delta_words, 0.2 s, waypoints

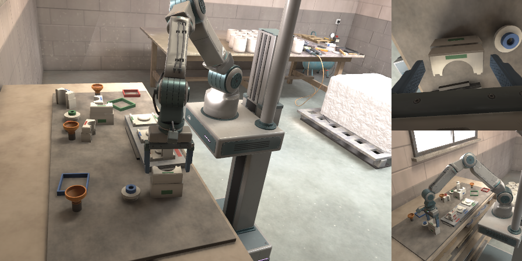R -26 513 767, 0 100 0, -98 0 -20, 102. Base. Camera 614, 5 45 89, 99 -10 0

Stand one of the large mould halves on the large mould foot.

R down 15 tipaway 0 B500500500
